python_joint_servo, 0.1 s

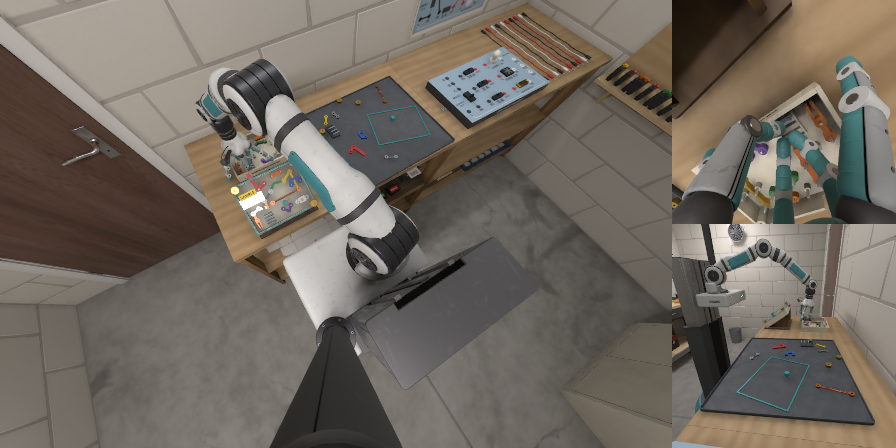R joints -17 58 71 0 59 18, 660 182 53, -13 -3 -99, 99 -2 -13, 10, tips 0 -11 145, 91 -30 145, 8 11 147, -9 11 147, -93 -31 144. Torso joints 765. Base. Camera -8 160 824, 31 -19 -93, -51 -86 0
arm.servo_j([-0.290, 1.009, 1.239, 0.008, 1.029, 0.308])
arm.gripper.move(0.010)
arm.move_thumb(0.000, -0.011, 0.145)
arm.move_index(0.091, -0.030, 0.145)
arm.move_middle(0.008, 0.011, 0.147)
arm.move_ring(-0.009, 0.011, 0.147)
arm.move_little(-0.093, -0.031, 0.144)
torso.move(0.765)
base.move(0.000, 0.000, 0.000)

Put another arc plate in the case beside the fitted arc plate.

arm.servo_j([-0.283, 0.976, 1.247, 0.007, 1.054, 0.302])
arm.gripper.move(0.009)
arm.move_thumb(0.000, -0.011, 0.146)
arm.move_index(0.104, -0.034, 0.137)
arm.move_ring(-0.008, 0.010, 0.148)
arm.move_little(-0.103, -0.033, 0.137)
